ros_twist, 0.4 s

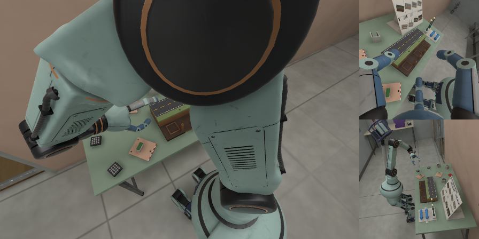R 323 41 323, 10 -87 -49, -99 -6 -8, 86, tips 0 -54 146, 43 25 147, -43 25 147. Base. Camera 26 162 704, 40 -37 -84, -68 -73 0

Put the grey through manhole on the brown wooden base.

twist: {linear: {x: 0.060, y: 0.018, z: -0.051}, angular: {x: 0.48, y: 0.00, z: -0.49}}
gripper: {position: 0.059}
thumb: {thumb_x: 0.000, thumb_y: 0.016, thumb_z: 0.000}
index: {index_x: -0.018, index_y: -0.010, index_z: -0.001}
middle: {middle_x: 0.016, middle_y: -0.011, middle_z: -0.001}
cmd_vel: {linear: {x: 0.000, y: 0.000}, angular: {z: 0.000}}
